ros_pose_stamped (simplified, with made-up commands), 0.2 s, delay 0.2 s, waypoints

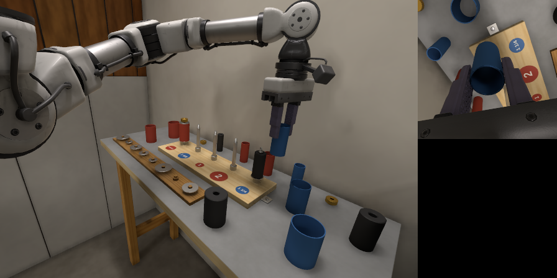R 604 -325 192, 1 -1 -100, -80 60 -1, 35. Base. Camera 137 -335 327, 86 36 -35, 40 -92 4
pose: {position: {x: 0.6036, y: -0.3247, z: 0.1919}, orientation: {x: -0.449, y: 0.893, z: -0.005, w: 0.002}}
gripper: {position: 0.0346}
base: {forward: 0.0000, left: 0.0000, turn_left: 0.000}

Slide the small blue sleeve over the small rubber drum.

pose: {position: {x: 0.6403, y: -0.2836, z: 0.1943}, orientation: {x: -0.495, y: 0.869, z: -0.004, w: 0.002}}
gripper: {position: 0.0301}
base: {forward: -0.0001, left: 0.0004, turn_left: 0.000}
